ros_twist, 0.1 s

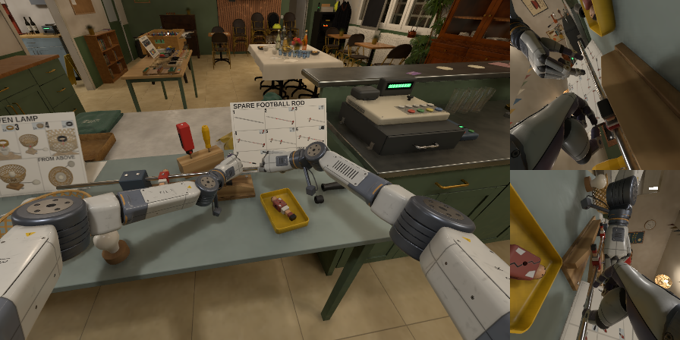R 776 -24 97, 67 24 -70, -20 97 14, 28, tips 15 17 124, 15 77 126, 6 43 74, -10 40 66, -21 39 60. L 794 130 110, 91 33 -24, -36 93 -7, 0, tips 17 -35 107, 19 -54 108, 7 -44 65, -10 -42 58, -21 -41 53. Base. Head 2 38. Camera 136 3 596, 79 3 -62, 4 -100 0

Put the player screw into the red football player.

right_twist: {linear: {x: 0.000, y: 0.000, z: 0.000}, angular: {x: 0.00, y: 0.00, z: 0.00}}
right_gripper: {position: 0.028}
right_thumb: {thumb_x: 0.000, thumb_y: 0.000, thumb_z: 0.000}
right_index: {index_x: 0.000, index_y: 0.000, index_z: 0.000}
right_middle: {middle_x: 0.000, middle_y: 0.000, middle_z: 0.000}
right_ring: {ring_x: 0.000, ring_y: 0.000, ring_z: 0.000}
right_little: {little_x: 0.000, little_y: 0.000, little_z: 0.000}
left_twist: {linear: {x: 0.000, y: 0.000, z: -0.011}, angular: {x: 0.00, y: 0.00, z: 0.00}}
left_gripper: {position: 0.000}
left_thumb: {thumb_x: 0.000, thumb_y: 0.000, thumb_z: 0.000}
left_index: {index_x: 0.000, index_y: 0.000, index_z: 0.000}
left_middle: {middle_x: 0.000, middle_y: 0.000, middle_z: 0.000}
left_ring: {ring_x: 0.000, ring_y: 0.000, ring_z: 0.000}
left_little: {little_x: 0.000, little_y: 0.000, little_z: 0.000}
cmd_vel: {linear: {x: 0.000, y: 0.000}, angular: {z: 0.00}}
head: {pan: 0.00, tilt: 0.00}
